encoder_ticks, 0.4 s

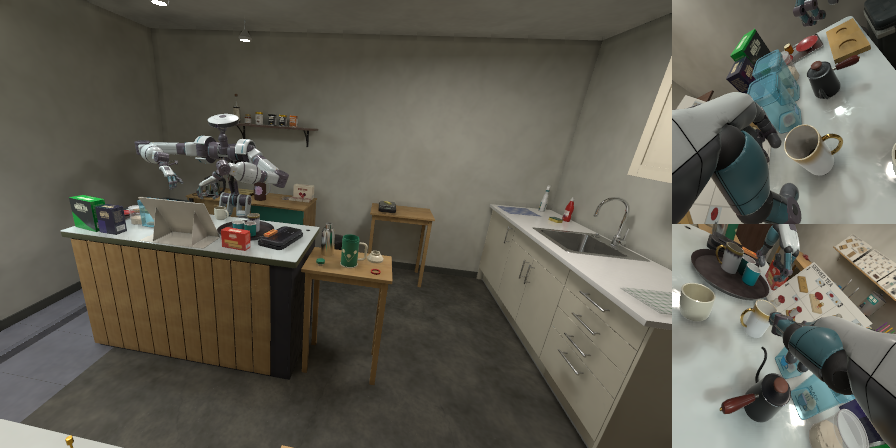R joints 102 75 -93 135 74 -46 17, 517 -188 216, 7 6 -100, 67 74 9, 0, tips 83 118 99, 33 100 129, 7 105 137. L joints 73 54 -53 107 91 -71 -26, 650 189 206, 1 1 -100, -34 94 0, 35, tips 23 -20 140, 23 -96 141, 8 -54 93. Torso joints 533. Base. Camera 2498 1358 753, -94 -13 -32, -16 98 6
3208,2903,991,3583,2888,1529,2241,0,83,118,99,33,100,129,7,105,137,2880,2665,1444,3267,3080,1238,1754,35,23,-20,140,23,-96,141,8,-54,93,533,0,0,2048

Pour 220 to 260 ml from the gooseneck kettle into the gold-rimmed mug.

3144,2871,965,3513,3064,1617,1897,0,83,118,99,33,100,129,7,105,137,2880,2665,1444,3266,3080,1238,1754,35,23,-20,140,23,-96,141,8,-54,92,533,0,0,2048
